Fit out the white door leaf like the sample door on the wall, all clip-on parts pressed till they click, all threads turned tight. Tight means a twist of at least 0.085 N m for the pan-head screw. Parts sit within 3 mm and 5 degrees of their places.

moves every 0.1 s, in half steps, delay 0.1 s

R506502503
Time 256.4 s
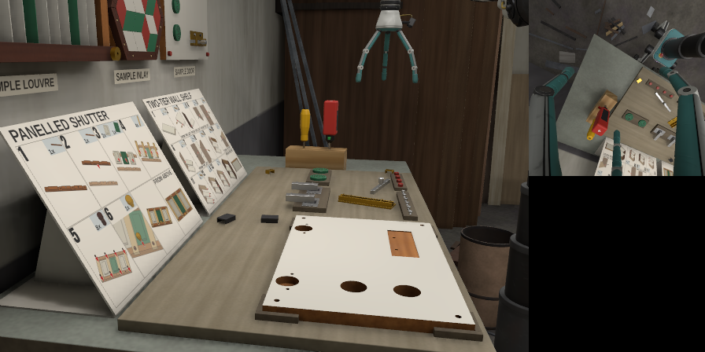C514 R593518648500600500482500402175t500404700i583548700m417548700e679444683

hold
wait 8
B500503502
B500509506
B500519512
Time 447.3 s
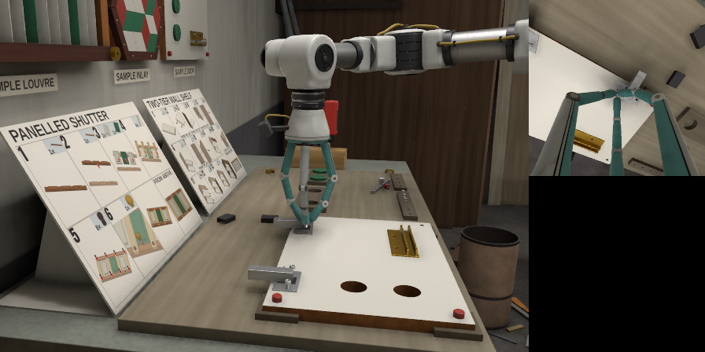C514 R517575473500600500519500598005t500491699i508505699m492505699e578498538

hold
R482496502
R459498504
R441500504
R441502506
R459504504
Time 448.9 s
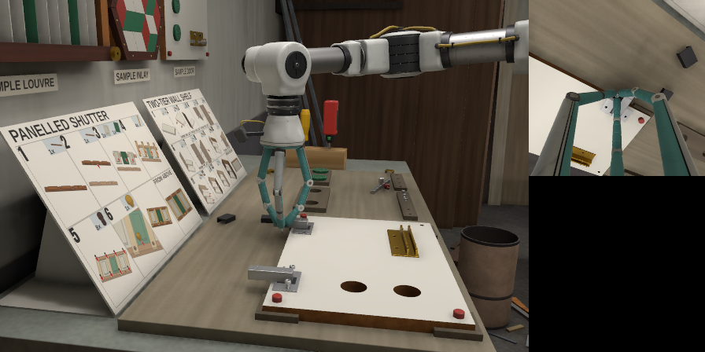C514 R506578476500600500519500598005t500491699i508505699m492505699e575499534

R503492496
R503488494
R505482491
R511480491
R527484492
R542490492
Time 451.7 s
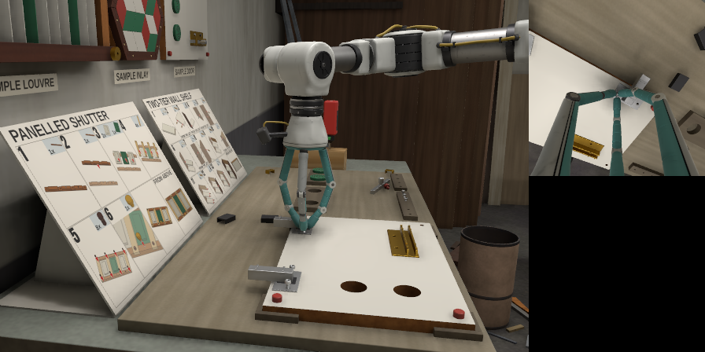C514 R516578473500600500519500598005t500491699i508505699m492505699e578498538

Rt500502500i495498499m506498498
R502498498
hold
Ri495498498
hold
Ri497499499m504498499
Rt500501500i499500500m501499500
Rt500499500i501500500m499500500
Rt500498500i501501500m499501500
Rt500497500i502501500m499501500
Rt500497500i502501500m498502500
Rt500497500i503501500m497502500
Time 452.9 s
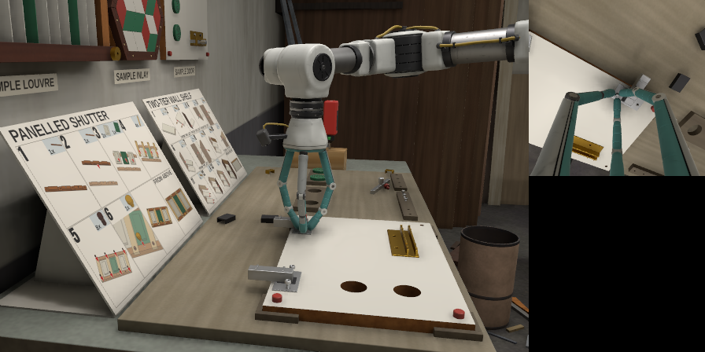C514 R516578473500600500519500598009t500490700i509507700m490506700e578499538

Rt500497500m498501500
hold
Rm500499500
hold
R504492499
R504486499i500499500
R504480499
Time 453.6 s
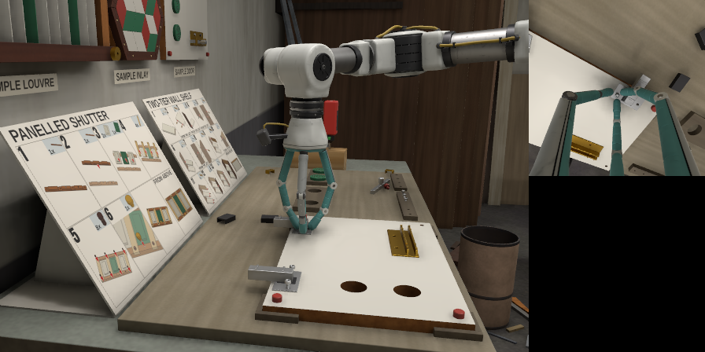C514 R516578473500600500519500598016t500486700i512508700m488507700e578499538

R506480501
hold
hold
R504496499
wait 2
R513476508500508500500t500502499i498499499m502499499
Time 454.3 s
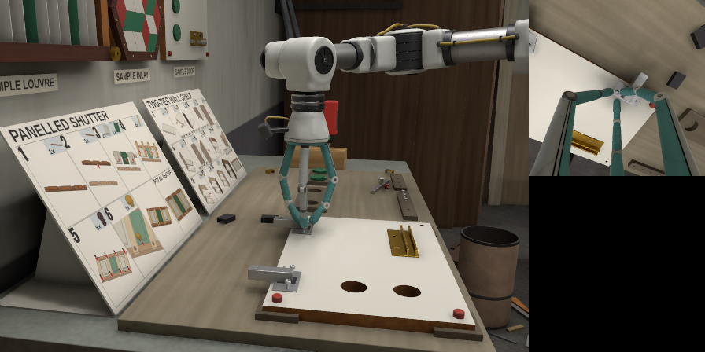C514 R517576473500600500519500598015t500486700i512507700m488507700e578498538

R526458520500518500500t500502500i499499500m502499500
R551450543500532502500m501499500
R574460563500542500500
R590476579500546500500
R598488584500548498500
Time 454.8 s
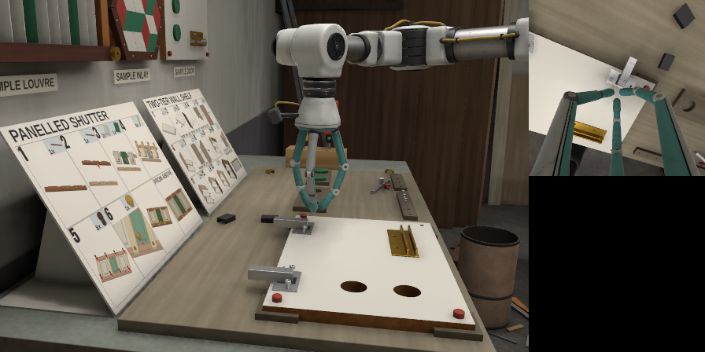C514 R524569480499600500534501594012t500488700i511506700m489506700e584495546

R597494586500548498500
R597496586500548498500
R597498586500548500500
R600498584500548500500
R600496584500548498500
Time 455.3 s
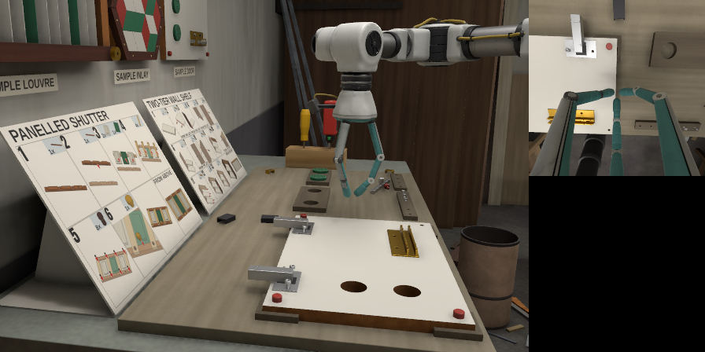C514 R544568499499600500565501576012t500488700i511506700m489506700e606493563

R600498584500548498500
R598498584500546498500e631484542
R598498584500546498500
R598500584500548498500
R596506584500548498500
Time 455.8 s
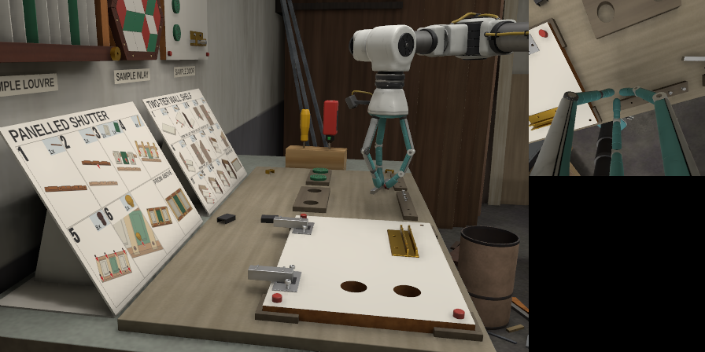C514 R565568517499600500587501549012t500488700i511506700m489506700e634489573

R587522574500544500500
R572536562500540500500e603486500
R549544541500532500500e563494497
R527542522502524498500e532500500
R511528508
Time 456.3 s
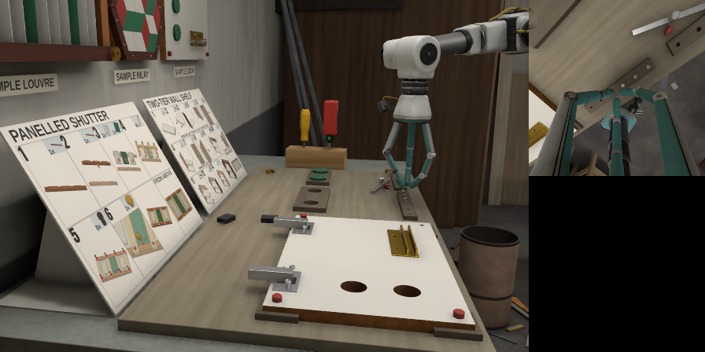C514 R582573533499600499598501519012t500488700i511506700m489506700e659485575

hold
R502502498500502500500
hold
R502498498
R500498498
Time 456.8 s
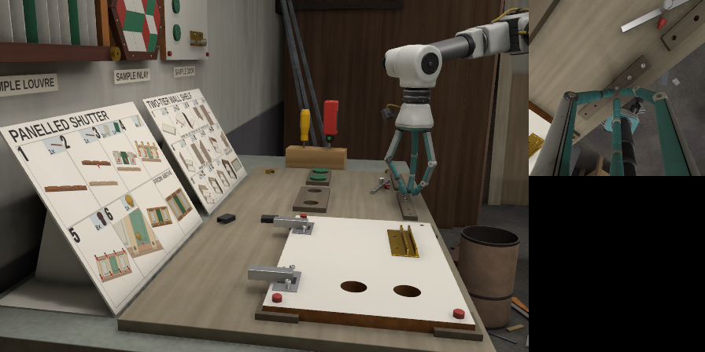C514 R583577534500600500599500513012t500488700i511506700m489506700e660485575

R498502500
R498506502
R497508506
R497508506
R497508506
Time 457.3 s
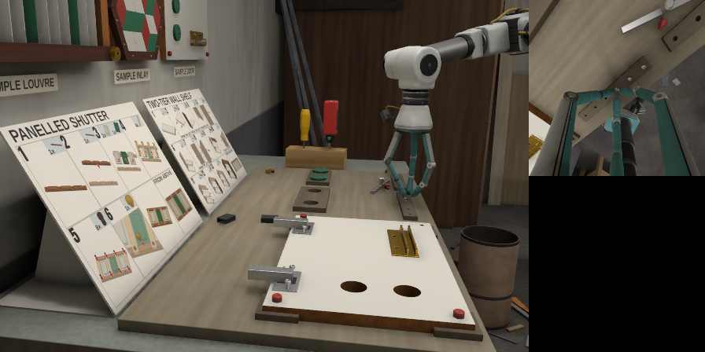C514 R583578534500600500599500513012t500488700i511506700m489506700e660485575

R497510504
R498512500
R500512498
R500510498
R502506498
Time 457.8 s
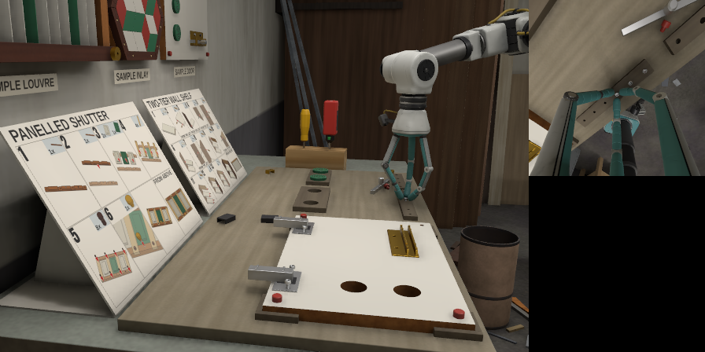C514 R582581535500600500599500513012t500488700i511506700m489506700e658485575

hold
R502498498
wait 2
Ri500501500
Rt500500499
hold
Rt500505500i496498500m504498500
Rt500504501i496497500m505498500
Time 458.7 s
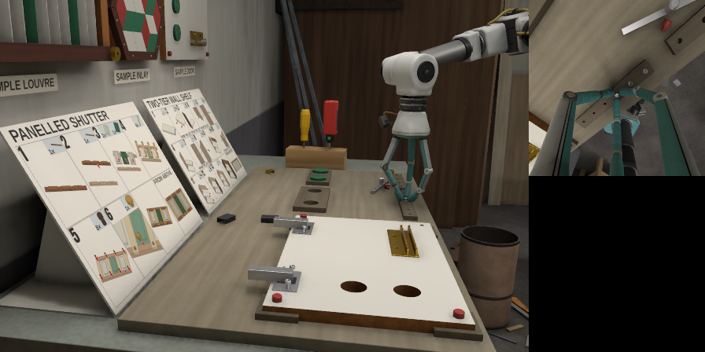C514 R582582535500600500599500513012t500488699i511506700m489506700e658485575

Rt500504500i496497500m505498500
Ri497498499m503499499
Rt500504498i495497498m505497498
hold
hold
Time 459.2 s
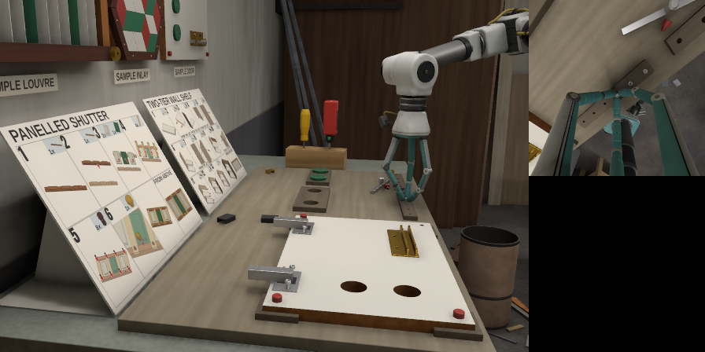C514 R582582536500600500599500513006t500491700i508505700m492505700e658485575

hold
hold
R500490498
R500480498
R501466496
R499454490
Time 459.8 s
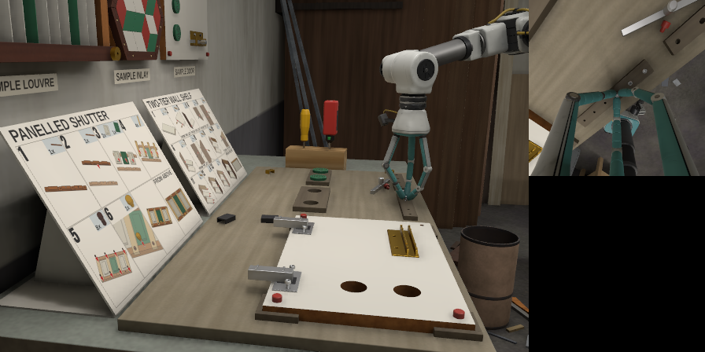C514 R582580536500600500599500513005t500492699i508505700m492505700e659485575

R492444469500504500500
R484438443500508500500
R474448412500510500500
R467466388500512500500
R463482374500512500500
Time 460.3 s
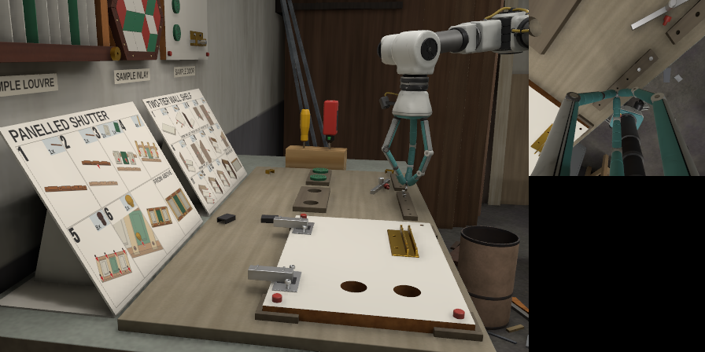C514 R579569525500600500600500508005t500492699i508505700m492505700e654485575

R459492369500512500500
R459496369500512500500
R461498370500512500500t500502500i495498498m505498498
R461498370500512500500
R461498370498512500500
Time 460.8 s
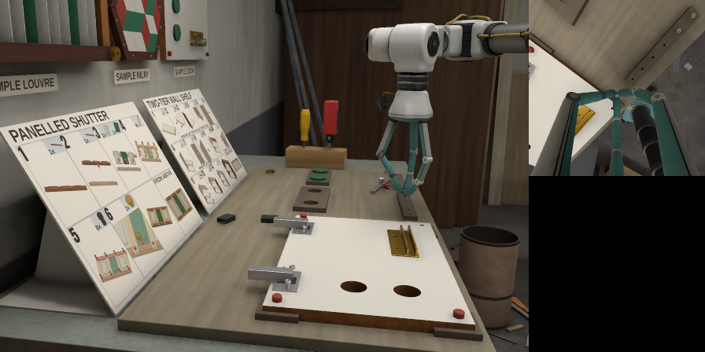C514 R570568498500600500600500499005t500491700i508505700m492504700e624490571

R461498370498514500500e370520432
R463498370500514502500
R463498372500512502500
R465502374500512502500
R467512386498510500500
